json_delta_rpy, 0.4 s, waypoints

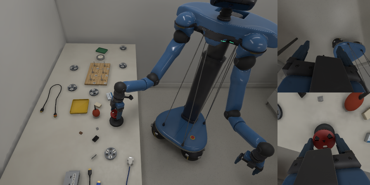R 680 -301 94, 18 -6 -98, -33 -95 0, 74. L 412 522 0, 0 0 -100, 0 -100 0, 94. Base. Camera 1181 260 1056, -56 -42 -71, -63 77 4

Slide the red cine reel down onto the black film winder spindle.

{"right": {"position": {"x": -0.5, "y": -0.5, "z": -14.7}, "rotation": {"roll": -0.3, "pitch": 0.4, "yaw": 0.5}, "grip": 0.68}, "left": {"position": {"x": -0.1, "y": -0.2, "z": 0.2}}, "base": {"forward": -0.1, "left": -0.2, "turn_left": 0.0}}
